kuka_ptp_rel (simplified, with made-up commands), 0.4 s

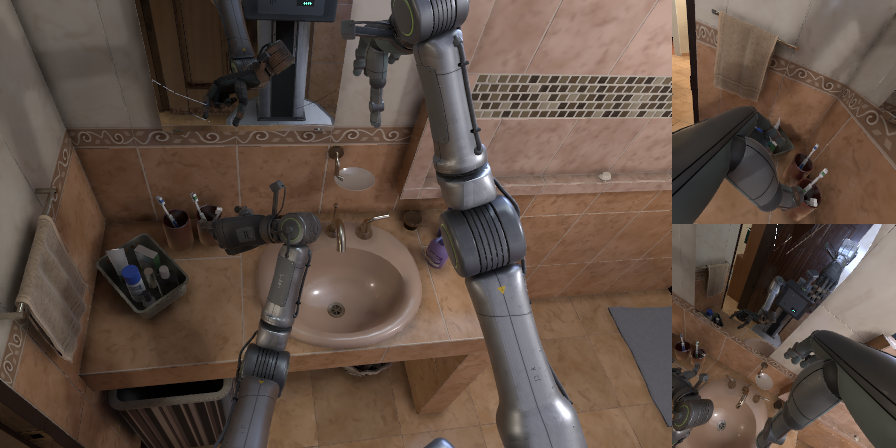R joints 126 12 28 14 -113 22, 710 -15 705, 0 0 -100, 100 0 0, 114, tips 18 -13 147, 25 124 148, 5 125 149, -15 125 145, -33 123 122. L joints 56 -4 87 -61 -109 112, 796 262 265, 76 29 -58, 37 -93 1, 48, tips 18 -11 148, 18 -101 149, 7 -52 88, -11 -48 79, -26 -46 71. Torso joints 610. Camera 48 201 1214, 59 -18 -79, -14 -98 12

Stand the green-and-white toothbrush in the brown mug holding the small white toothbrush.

END
